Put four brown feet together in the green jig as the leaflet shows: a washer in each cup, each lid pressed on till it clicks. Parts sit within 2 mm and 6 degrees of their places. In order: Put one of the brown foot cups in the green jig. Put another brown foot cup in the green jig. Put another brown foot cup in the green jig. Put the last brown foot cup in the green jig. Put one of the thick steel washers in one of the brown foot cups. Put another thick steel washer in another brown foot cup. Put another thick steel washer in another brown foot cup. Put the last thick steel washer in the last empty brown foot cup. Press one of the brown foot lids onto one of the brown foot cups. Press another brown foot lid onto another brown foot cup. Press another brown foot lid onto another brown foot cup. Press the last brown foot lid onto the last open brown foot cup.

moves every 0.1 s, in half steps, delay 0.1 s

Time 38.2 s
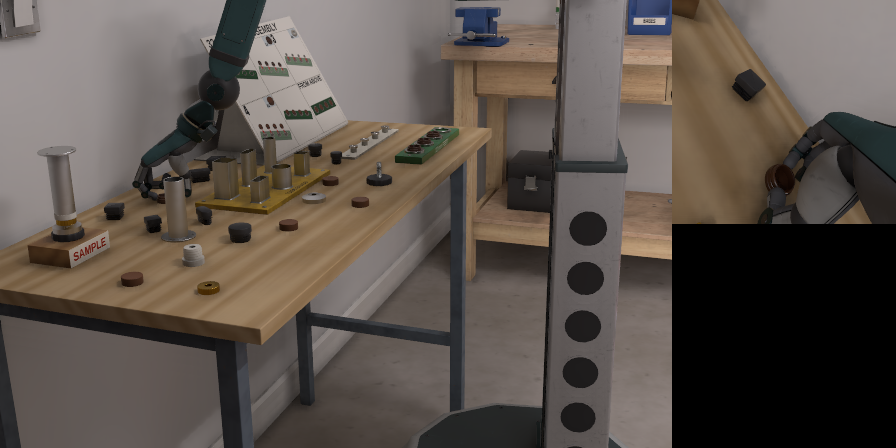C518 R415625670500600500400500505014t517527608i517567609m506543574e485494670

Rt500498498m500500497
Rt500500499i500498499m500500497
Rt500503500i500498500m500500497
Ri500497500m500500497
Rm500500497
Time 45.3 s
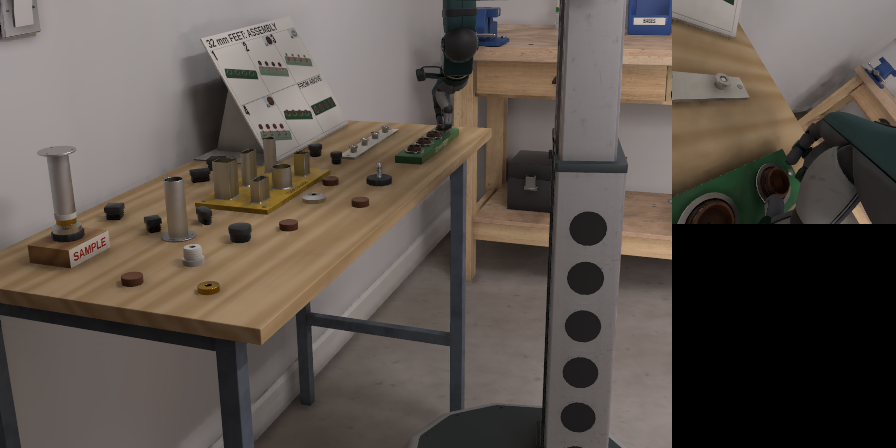C518 R558617778500600501492499600024t516520607i517574607m506544574e564476750

R465462516500492500500t500505499i500495500
R440472527500486500500t500503499i500498499
R422486535500482500500t501504500i501496500
R414496537500482500500t500501500i500499500
R412502538500482500500t500502501i500498501
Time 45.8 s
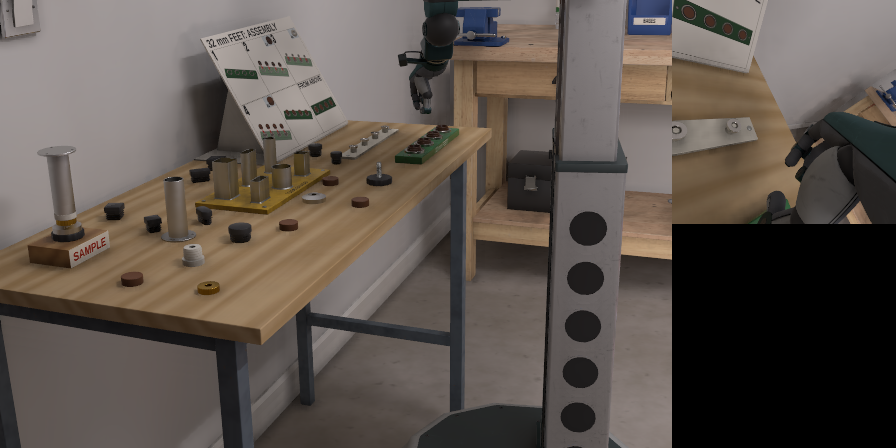C518 R544611784501600501481499598018t517523606i517570607m506544574e556471748

R421506534500484500500t500500499i500499500
R433512526500488500500t500499500i500500501
R453516517501492502500t501500500i500499500
R472518511t500501500i499500500
R485512505t500501500i500500499
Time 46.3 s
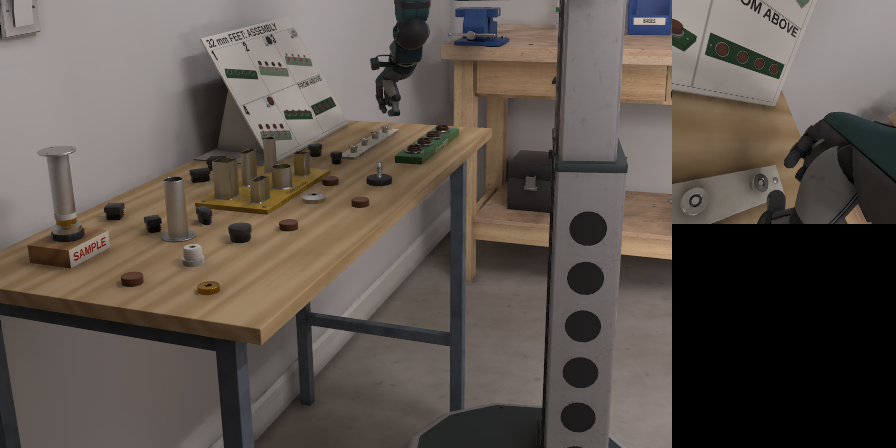C518 R527614792501600500470500595017t517524606i517569608m506544574e545475746

R496504500500500500500
hold
hold
R500514500
R499528498
R499530498
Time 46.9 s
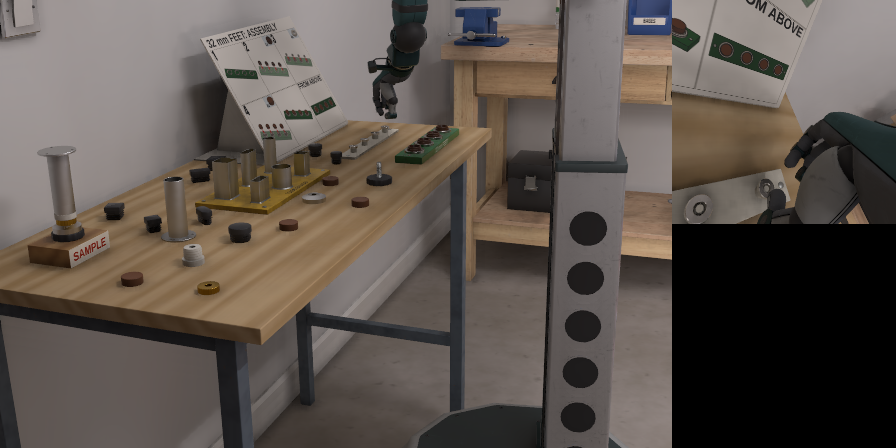C518 R526617792500600500469500595017t517525606i517569607m506544574e544478747

R502524499
R502512499
hold
hold
R500500500t501506500i501495501
Ri500498500
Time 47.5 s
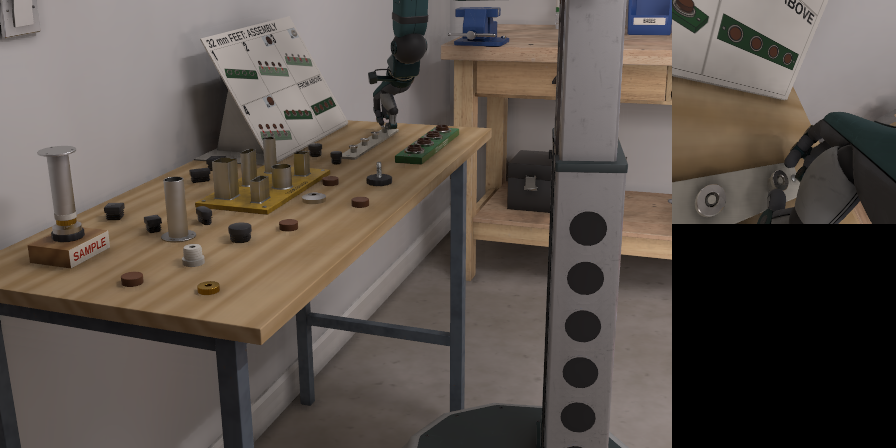C518 R526622792500600500469500595017t517525606i517569607m506544574e544483747

Rt500503499i500498499m500500499
Rt500507500i500495500m500500501
Ri501496500m500500501
Rt500501501i500496501
Rt500495500i501495501
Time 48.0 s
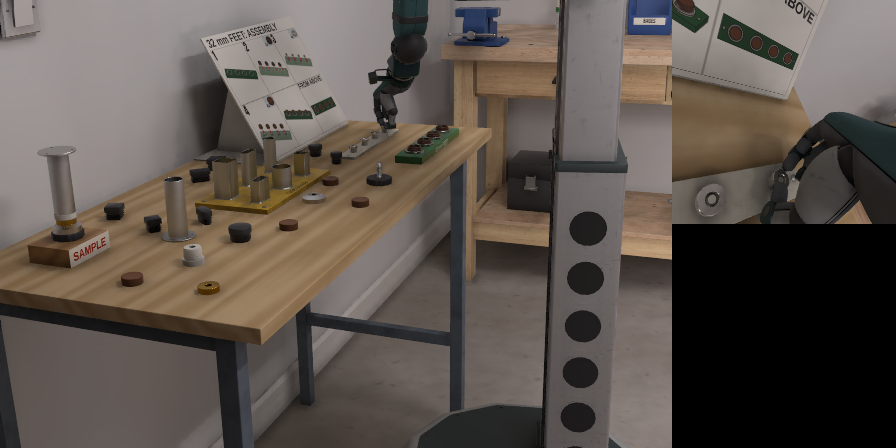C518 R526622792500600500469500595006t517532607i518563607m506544574e544483747

Rt500498499i500498499m500500499
Rt500501498i500498498m500500497
Rt500505498i500498498
Rt500503499m500500497
Rm500500497
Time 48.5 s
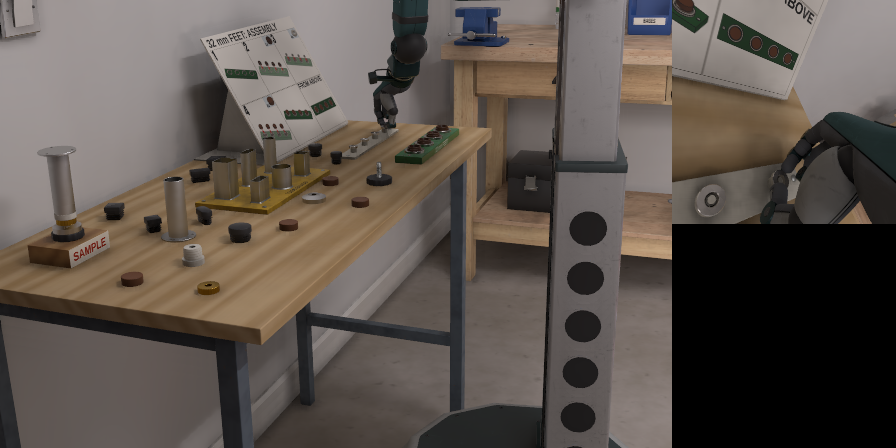C518 R526622792500600500469500595006t517531606i518561607m506544572e544483747

Rm500500497
R500498500i501496499m500500497
R500486500m500500497
R502472499t500502499i501496498m500500497
R513460494500502500500m500500497
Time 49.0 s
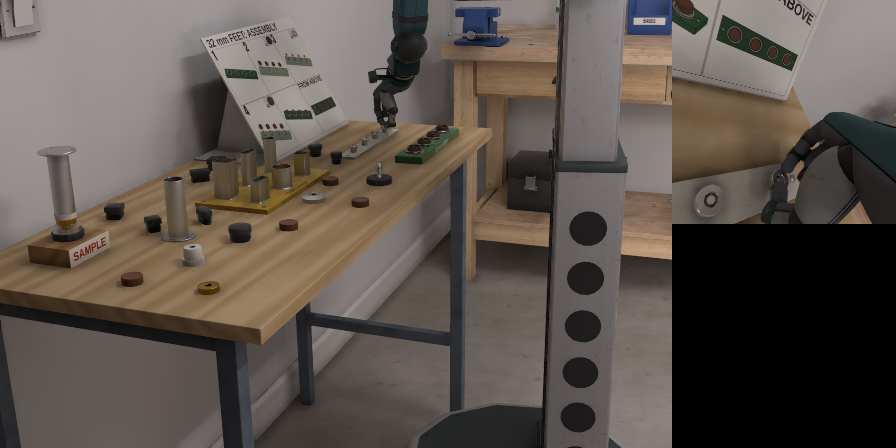C518 R526619792500600501469500595006t518532606i518561608m507544567e544480747

R531456486500506500500
R556466474500510500500t500503498m500501498
R576482468500514500500t500504498i500495498m500501498
R585494464500518500500
R587500465500518500500t500505497i501494497
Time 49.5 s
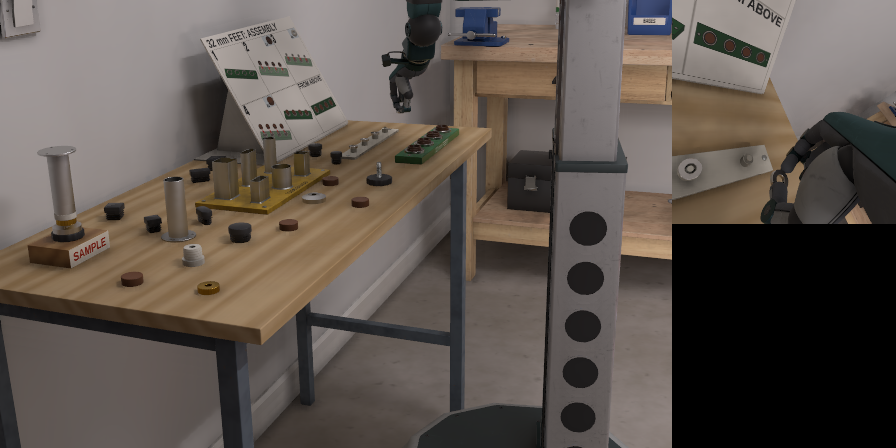C518 R537611787500600501476499597006t518531607i518561608m507545564e551472747

R579504466499516498500t500506497i501493497
R566508472497514499500
R548514480499512498500
R532516488500508500500
R517510494
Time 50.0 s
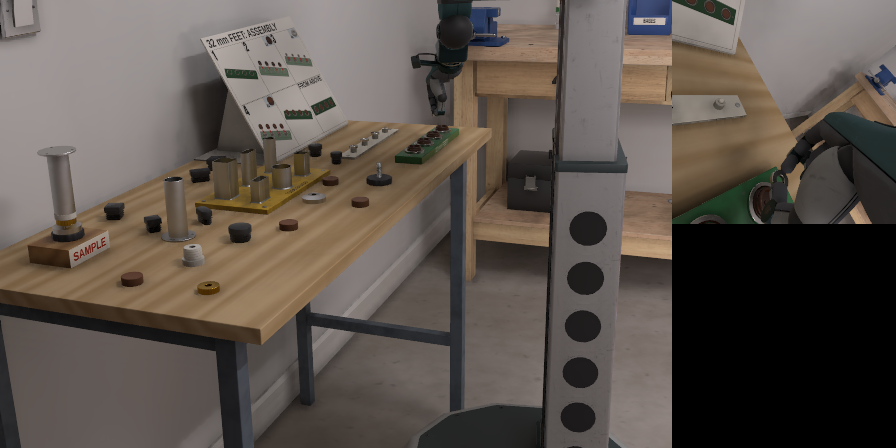C518 R556613779500600500491500600006t518532607i518561608m507545563e562472749

hold
hold
hold
R501510497
R501520497
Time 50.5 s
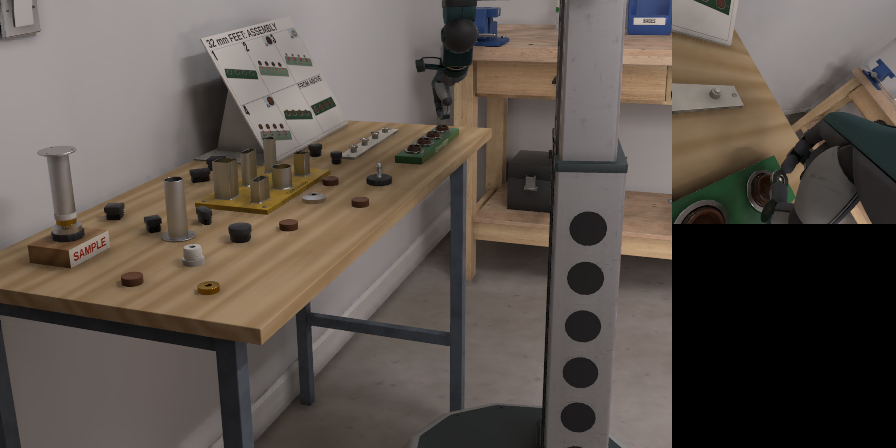C518 R558614778500600500492500600006t518532607i518561608m507545563e564473750

R499520498
R500516500t500504498i501495498
Rt500501499i500498499
R500502500t500499500i500501500
Rt500496501i500503500
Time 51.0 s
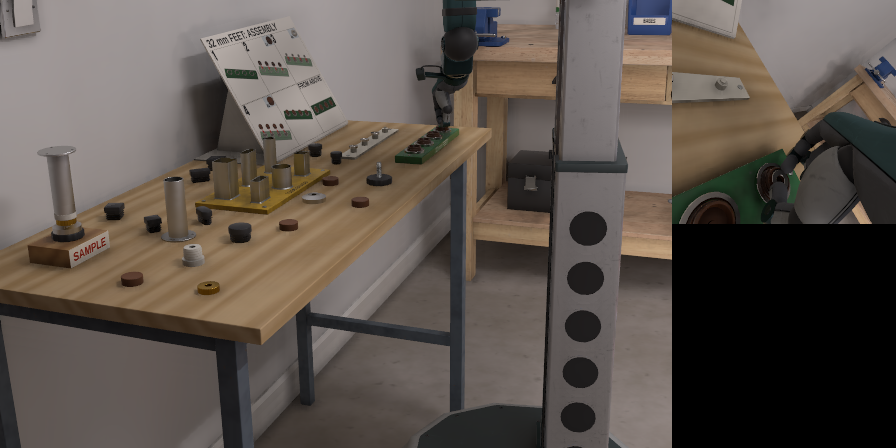C518 R558619777500600500492500600006t518532607i518561608m507545563e564478750

Rt499494501i499506500
Rt500496500m500499504
Rm500499507
Rm500498507
Rm500500506
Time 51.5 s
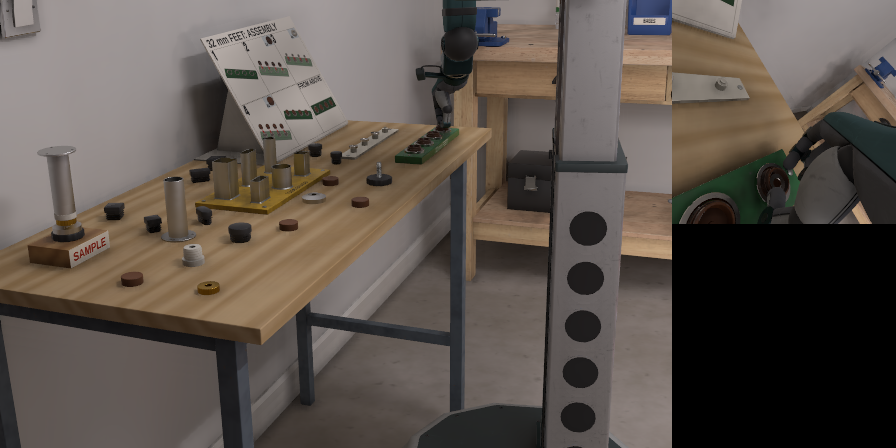C518 R558619777500600500492500600014t517526607i517567608m507543568e564478750

Rm500500504
Rm500501503
hold
hold
R500484500t500498499i500502499
R496470500500498500500
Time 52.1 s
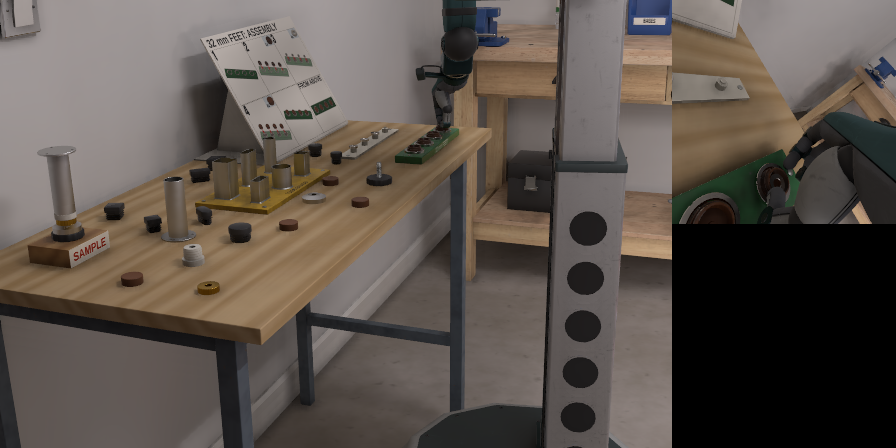C518 R558619777500600500492500600014t517526607i517567608m507544574e564478750

R473468499500492500500
R449474499500486500500
R425484499500482500500
R407492498500478500500
R400498497500476500500
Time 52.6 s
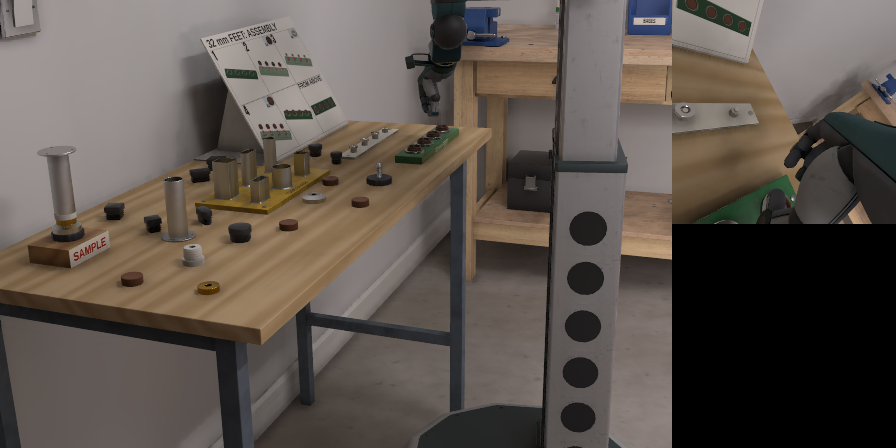C518 R548612777500600501483499599017t518524606i517569607m507544574e556471748

R400502497498478501500
R409506497498480501500
R422510498500484500500
R445516499501488502500
R466520498501494502500
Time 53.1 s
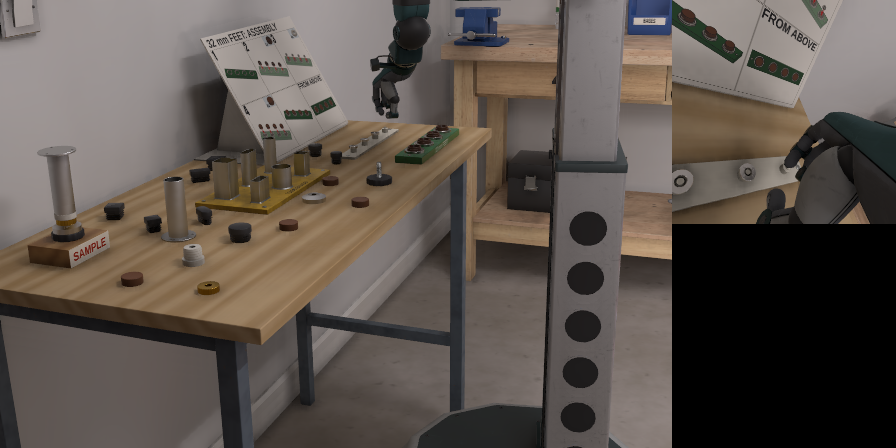C518 R522613777501600500463500593017t518524606i517569607m507544574e539473744

R484512498500496500500
R493504499500498500500
hold
hold
R499514498
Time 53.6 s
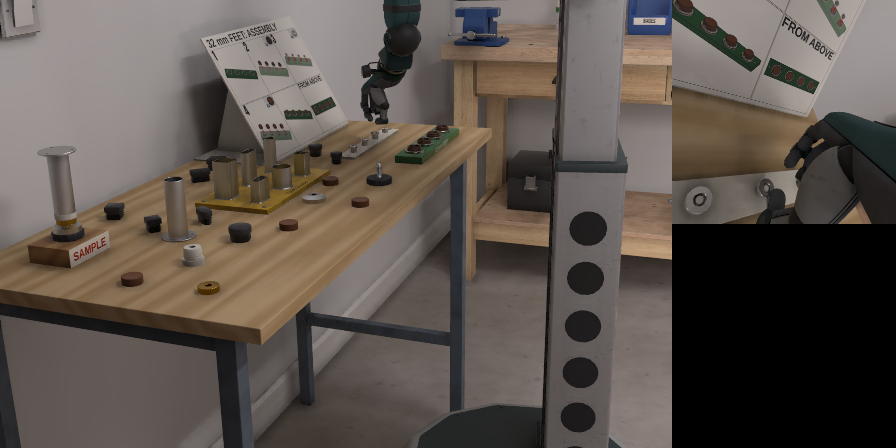C518 R519615777500600500461500592017t518524606i517569607m507544574e537475744

R501526497
R501528497
R500524500
R500514500
hold
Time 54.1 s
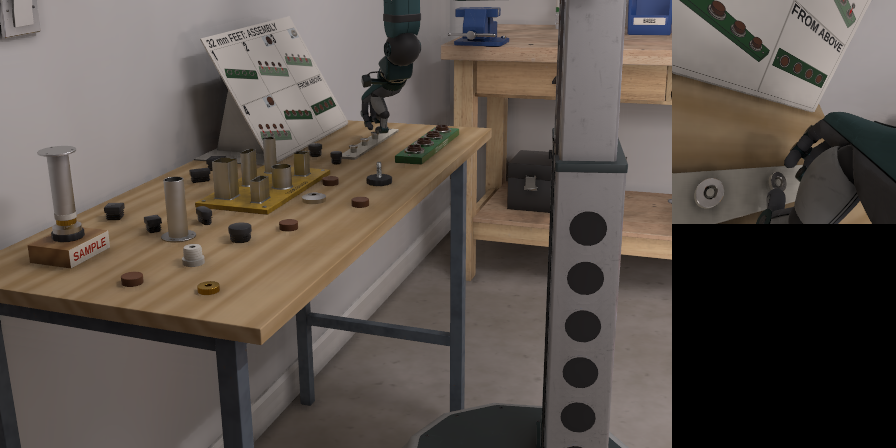C518 R519621777500600500461500592017t518524606i517569607m507544574e537481744

hold
Rt500511501i501490501
Rt499502500i500498500
Rt500502500i500497500
Rt500502500i500499499
